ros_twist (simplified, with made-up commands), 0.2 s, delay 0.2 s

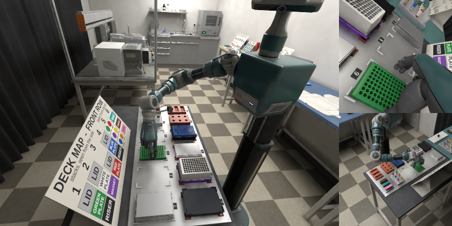R 483 -65 39, 0 0 -100, 18 98 0, 91, tips 15 -7 124, 24 100 125, 6 99 125, -10 40 66, -22 39 59. Base. Camera 595 481 613, -27 -79 -55, -96 29 5

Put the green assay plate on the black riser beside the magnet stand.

twist: {linear: {x: -0.002, y: 0.002, z: -0.046}, angular: {x: 0.00, y: 0.00, z: 0.00}}
gripper: {position: 0.089}
thumb: {thumb_x: 0.000, thumb_y: 0.010, thumb_z: 0.000}
index: {index_x: 0.000, index_y: -0.010, index_z: 0.000}
middle: {middle_x: 0.000, middle_y: -0.008, middle_z: 0.000}
ring: {ring_x: 0.000, ring_y: 0.000, ring_z: 0.000}
little: {little_x: 0.000, little_y: 0.000, little_z: 0.000}
cmd_vel: {linear: {x: 0.000, y: 0.000}, angular: {z: 0.00}}
